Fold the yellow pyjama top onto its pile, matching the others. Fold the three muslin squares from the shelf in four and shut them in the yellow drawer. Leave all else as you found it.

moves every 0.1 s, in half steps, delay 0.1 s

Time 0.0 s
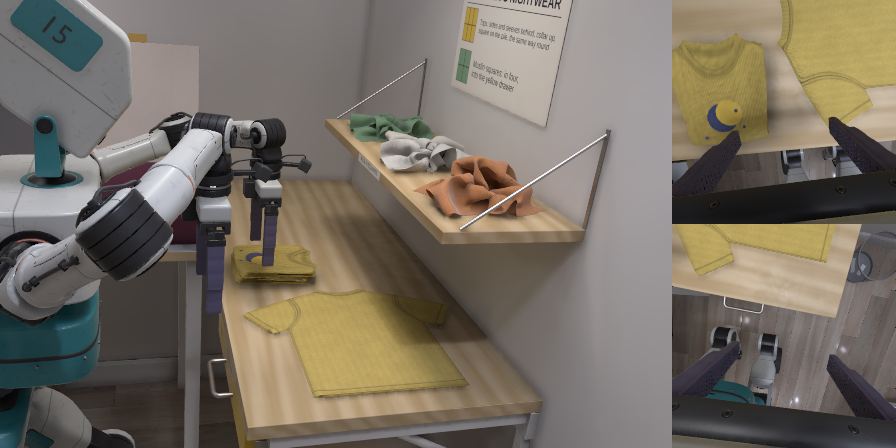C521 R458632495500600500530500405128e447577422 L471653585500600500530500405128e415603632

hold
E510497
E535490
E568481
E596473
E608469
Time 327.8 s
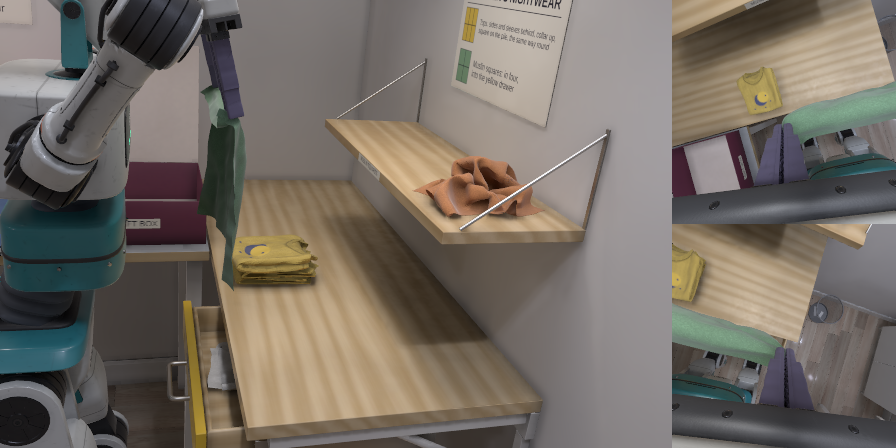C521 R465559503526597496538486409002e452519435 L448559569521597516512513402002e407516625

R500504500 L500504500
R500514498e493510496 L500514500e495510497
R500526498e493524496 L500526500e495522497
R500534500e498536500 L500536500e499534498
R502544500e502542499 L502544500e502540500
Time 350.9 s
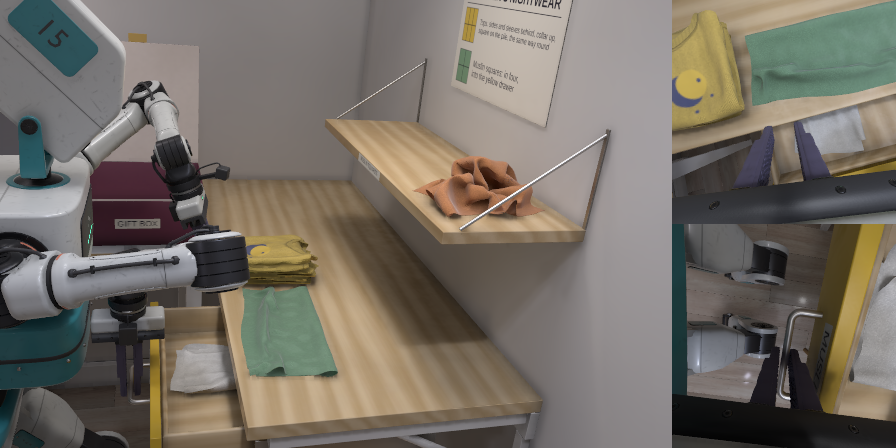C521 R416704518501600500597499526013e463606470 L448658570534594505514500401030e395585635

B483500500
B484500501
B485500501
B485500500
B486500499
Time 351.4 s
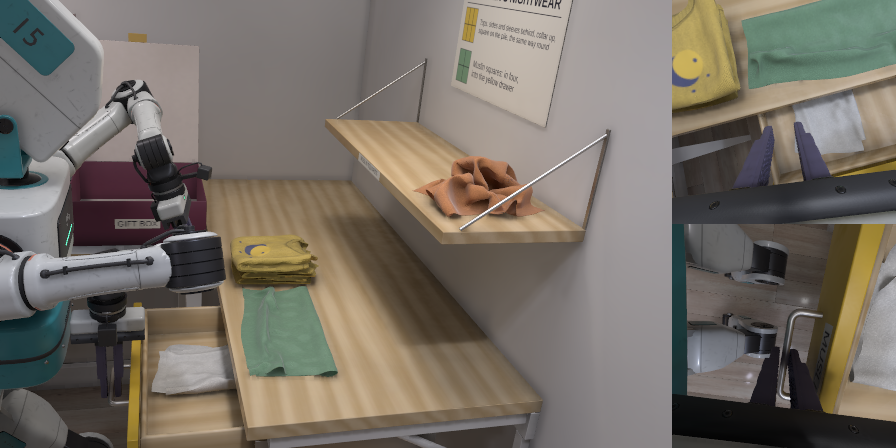C521 R408704516501600500597499526013e456606468 L440658568534594505514500401030e388585633

B487500500
B488500500
B488500500
B489500500
B491500500
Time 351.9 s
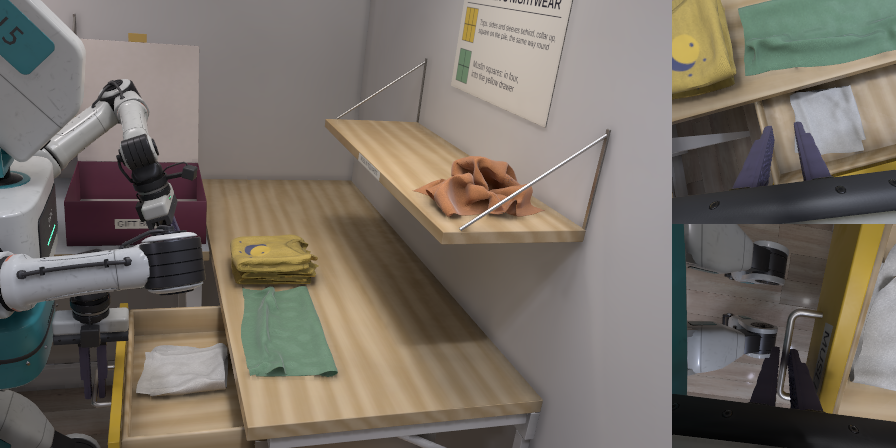C521 R400704514501600500597499526013e448606466 L432658566534594505514500401030e380585631

B493500500
B494500500
B495500500
B496500500
hold
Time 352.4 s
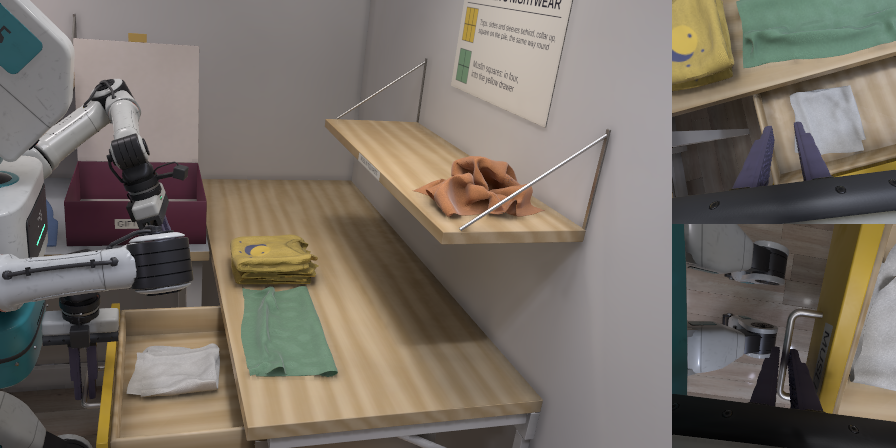C521 R397704513501600500597499526013e445606465 L429658565534594505514500401030e377585630

hold
hold
R500500500500500500511 L522494502500500500503
R500498500500500500513 L542488505500500500505
R500488500 L550488505
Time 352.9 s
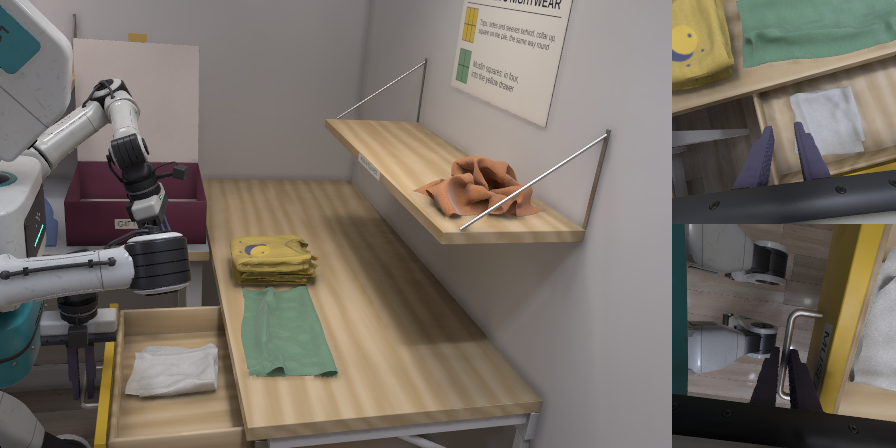C521 R397704513501600500597499526013e445606465 L432657565534594505514500401030e378586630

R500476500 L551488503500500500508
R500462498 L550488498
R503452497 L550490498500500498503
R502450499500502502500 L550492498
R502454499499504504500 L552494499500500500503e520498480
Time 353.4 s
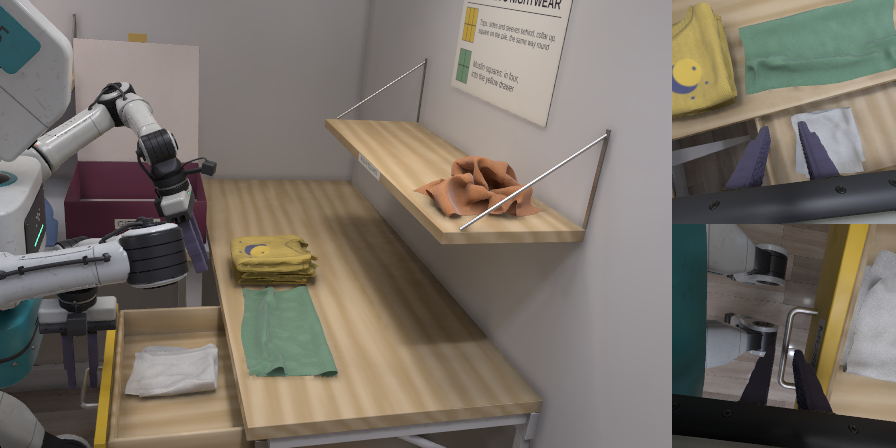C521 R397694513501600500597500526026e444600460 L445654566534594505514500401041e384586626

R505456495499506506500 L550496496
R507456496499508506503 L551496495500500498503
R509458496499508506500 L551496495
R514460495499508506506 L551498495500500498504
R516462494500514502500e490478468 L552502491
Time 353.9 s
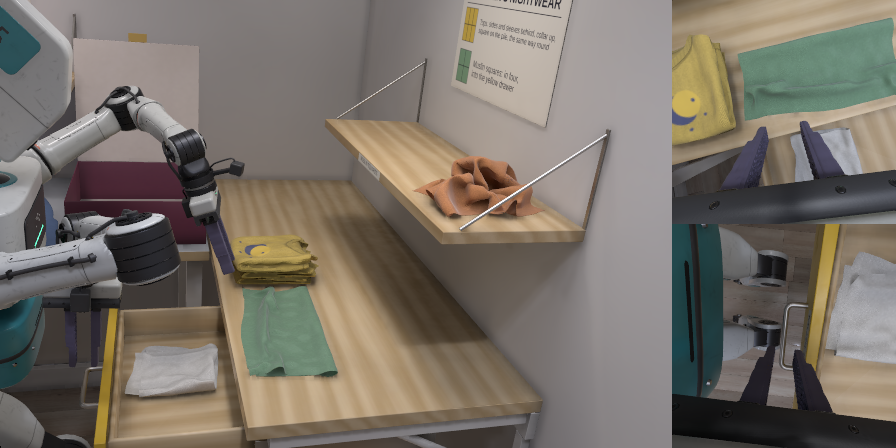C521 R399682512495600499598505520026e442595451 L459653565533594505514500401051e391587619

R520462493501518496510e487472470 L552504489500500500504
R534460494504526491500e485472463 L553504487
R549458494505532487505e482472456 L556504483499500498504
R564460494506534485500e479476455 L556506482
R571460496506534485504e480482458 L554506483500500498503
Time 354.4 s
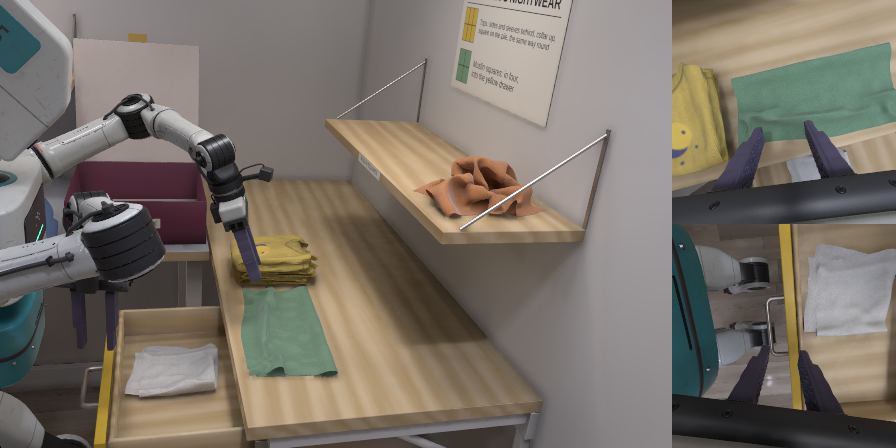C521 R408671510502600503600498497041e438588440 L474654561533594505514500401059e399590610

R577464497506534485500e482484464 L553506481
R579468500506534485505e486486476 L553508481500500498504
R575476505506536485500e490488489 L550510482
R570482510506534483504e494488500 L548510481500500498504
R562488516510532484500e496492501 L544510482
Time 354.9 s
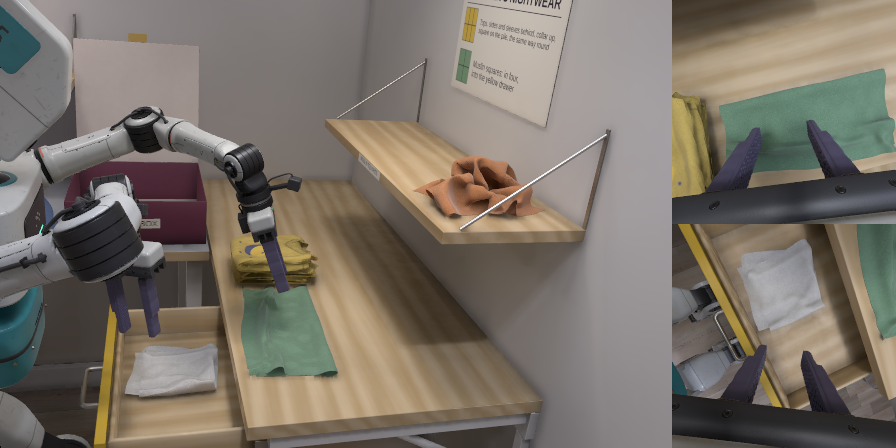C521 R429663511517598506592486464054e434585435 L488657556533594505514500401070e407594597

R557490519514530485503e496496499 L541510484
R555492520516528486500e498498500 L539514485
R554494524517528484504 L539520485499500498504
R553496526517528484500 L537526485
R551496528516528486504 L535530486
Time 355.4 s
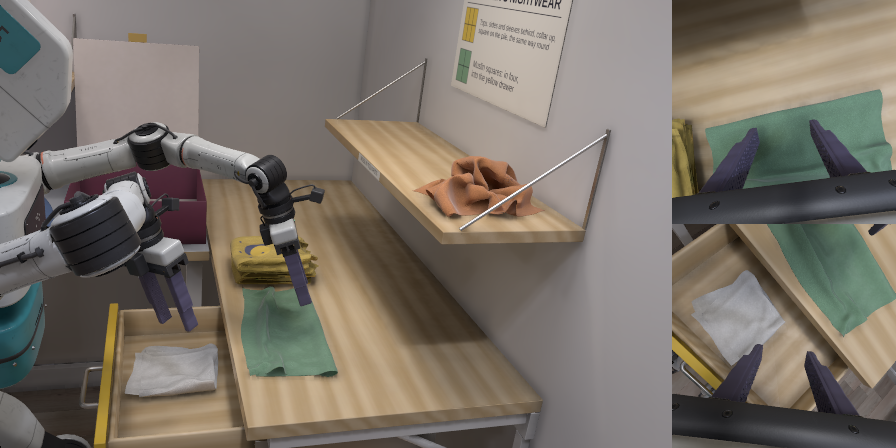C521 R444660516533594512576481437061e434584436 L499661552534594504514500401074e412601585

R549496527516528486500 L528530487
R546496528517528484503 L521528491
R544498528517528484500 L514524495
R542498527518528486500e505496530 L506522500
R542500529516526486500 L502520499
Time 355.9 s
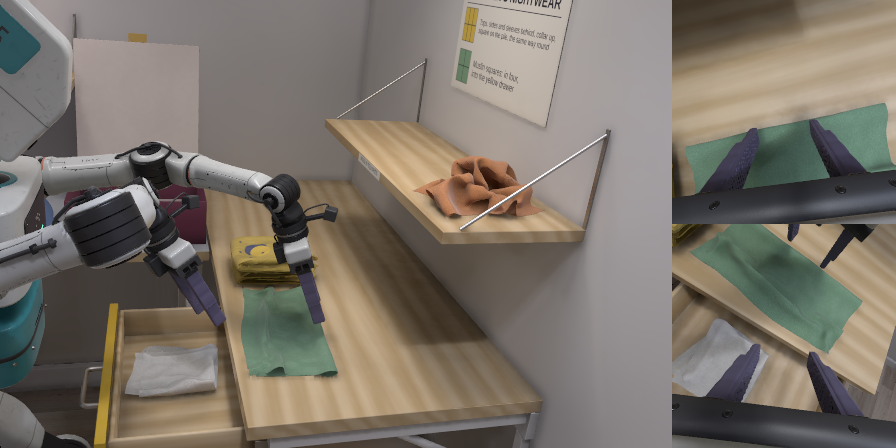C521 R457660524549586514553483417068e436584443 L505669549534594504514500401074e414607578

R540502531514522485504 L500520500
R538508537514520487500 L500518500
R537512541514520487500 L500516502
R535516542514520487500 L500512500
R532518543514518487500 L500508500
